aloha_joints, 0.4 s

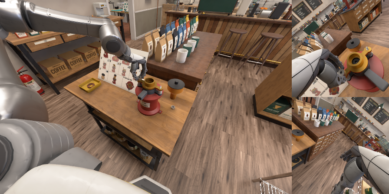R joints 16 106 31 108 -75 94 -150, 406 -388 444, 0 0 -100, 100 0 0, 104, tips 9 -10 133, 25 112 135, 7 113 135, -11 113 131. L joints 111 89 -109 116 -89 43 -150, 549 271 212, 0 0 -100, -94 35 0, 20, tips 16 -33 134, 25 -69 136, 7 -69 135, -11 -46 60. Torso joints 646. Base. Head 25 45. Camera 127 34 546, 64 29 -71, 42 -91 0
[1.929, 1.553, -1.904, 2.022, -1.561, 0.742, -2.617, 0.19, 0.016, -0.033, 0.134, 0.025, -0.069, 0.136, 0.007, -0.069, 0.135, -0.011, -0.046, 0.060, 0.279, 1.858, 0.534, 1.893, -1.308, 1.634, -2.615, 1.00, 0.009, -0.010, 0.133, 0.025, 0.112, 0.135, 0.007, 0.113, 0.135, -0.011, 0.113, 0.131, 0.646, 0.000, 0.000, 0.000, 0.433, 0.791]

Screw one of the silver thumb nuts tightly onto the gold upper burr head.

[2.029, 1.469, -1.923, 2.090, -1.791, 0.976, -1.982, 0.26, 0.016, -0.030, 0.134, 0.026, -0.074, 0.136, 0.007, -0.074, 0.135, -0.011, -0.045, 0.061, 0.279, 1.856, 0.534, 1.892, -1.309, 1.635, -2.616, 1.00, 0.009, -0.010, 0.133, 0.025, 0.112, 0.135, 0.007, 0.113, 0.135, -0.011, 0.113, 0.131, 0.646, 0.000, 0.000, 0.000, 0.433, 0.791]
